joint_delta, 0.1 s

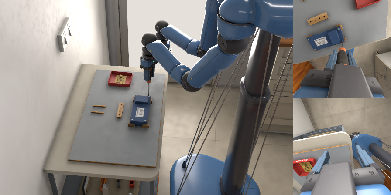R joints 46 -4 100 0 -96 49, 312 -453 101, 0 0 -100, -100 8 0, 86. L joints -53 24 81 0 -104 19, 380 -180 195, 0 0 -100, -56 -83 0, 33. Torso joints 829. Base. Camera 376 1392 1468, 1 -74 -67, -100 -1 0

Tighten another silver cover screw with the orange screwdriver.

L498502496499501782467 B500500500
